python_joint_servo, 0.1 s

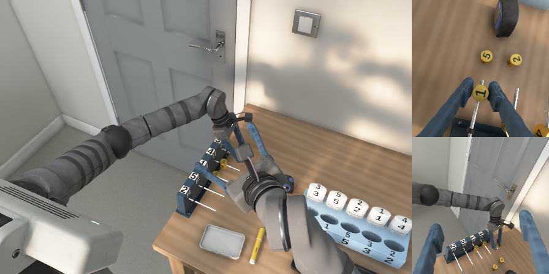R joints 69 38 -43 136 -128 70 -17, 433 38 1243, 38 87 -32, 89 -24 39, 124. L joints 60 28 -52 55 -129 89 -80, 706 214 834, 16 -42 -89, -93 -37 0, 24. Camera 70 -293 1822, 46 50 -74, 71 -70 -3
right.servo_j([1.201, 0.662, -0.758, 2.368, -2.241, 1.226, -0.296])
right.gripper.move(0.124)
left.servo_j([1.047, 0.492, -0.912, 0.952, -2.246, 1.560, -1.402])
left.gripper.move(0.024)

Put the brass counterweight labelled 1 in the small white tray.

right.servo_j([1.200, 0.662, -0.758, 2.368, -2.240, 1.225, -0.296])
left.servo_j([1.071, 0.421, -0.929, 0.906, -2.263, 1.538, -1.366])
left.gripper.move(0.000)
